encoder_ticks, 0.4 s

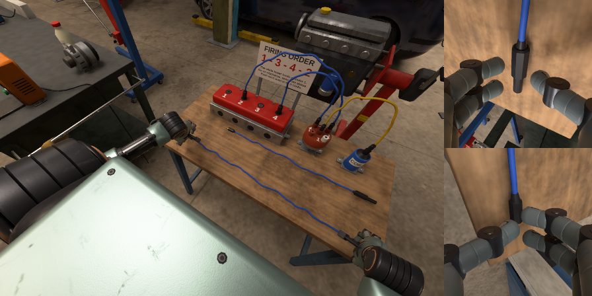R joints -20 3 129 -9 -81 6, 407 -284 55, 47 -18 -86, 87 -4 48, 1, tips 0 -7 140, 12 11 143, -12 11 143. L joints -15 43 114 17 -73 21, 451 456 53, 44 28 -85, -89 4 -45, 23, tips 0 20 145, 12 -20 146, -12 -21 146. Torso joints 745. Base. Camera 110 43 695, 47 31 -83, 55 -83 0
1821,2077,3515,1949,1127,2114,1,0,-7,140,12,11,143,-12,11,143,1878,2538,3346,2239,1222,2283,23,0,20,145,12,-20,146,-12,-21,146,745,0,0,2048

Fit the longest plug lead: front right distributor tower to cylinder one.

1981,2096,3401,1982,905,2086,24,0,-21,146,12,20,147,-12,20,147,2073,2410,3191,2207,1001,2070,28,0,23,146,12,-22,147,-12,-22,147,745,0,0,2048
